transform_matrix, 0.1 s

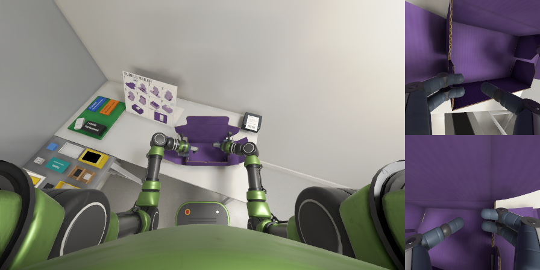R 518 -115 87, 62 25 -74, 16 -97 -19, 27, tips 0 -22 129, 12 22 130, -12 21 131. L 442 66 88, 6 -40 -92, -4 -92 40, 26, tips 0 22 129, 12 -22 131, -12 -19 130. Base. Head 0 60. Camera 97 0 906, 50 0 -87, 0 -100 0
right matrix: 0.763 0.165 0.624 0.518 0.005 -0.968 0.250 -0.115 0.646 -0.187 -0.740 0.087; gripper: 0.027; thumb: 0.000 -0.022 0.129; index: 0.012 0.022 0.130; middle: -0.012 0.021 0.131
left matrix: 0.997 -0.036 0.064 0.442 -0.008 -0.918 -0.397 0.066 0.073 0.396 -0.916 0.088; gripper: 0.026; thumb: 0.000 0.022 0.129; index: 0.012 -0.022 0.131; middle: -0.012 -0.019 0.130
base: 0.000 0.000 0.000
head: -0.002 1.046

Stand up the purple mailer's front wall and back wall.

right matrix: 0.765 0.165 0.623 0.518 -0.001 -0.966 0.258 -0.115 0.644 -0.197 -0.739 0.083; gripper: 0.028; index: 0.012 0.022 0.131; middle: -0.012 0.026 0.134
left matrix: 0.997 -0.036 0.066 0.467 -0.007 -0.917 -0.400 0.067 0.075 0.398 -0.914 0.078; index: 0.012 -0.021 0.130; middle: -0.012 -0.022 0.131
